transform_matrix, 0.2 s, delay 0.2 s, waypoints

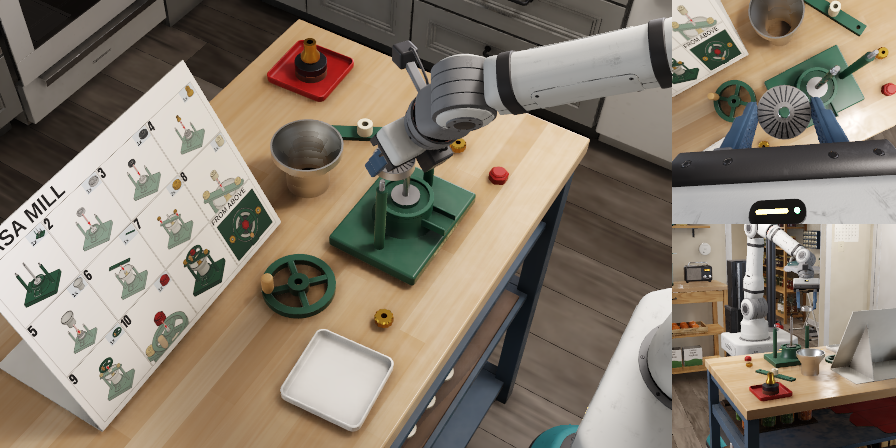R 519 65 231, 45 -20 -87, -41 -91 -1, 57. Base. Camera 142 834 1116, 33 -55 -77, -86 -52 0
matrix: 0.790 -0.412 0.454 0.519 -0.361 -0.911 -0.200 0.065 0.496 -0.006 -0.868 0.231; gripper: 0.057
base: 0.000 0.000 0.000

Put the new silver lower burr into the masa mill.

matrix: 0.796 -0.385 0.468 0.534 -0.334 -0.923 -0.191 -0.009 0.505 -0.004 -0.863 0.242; gripper: 0.041
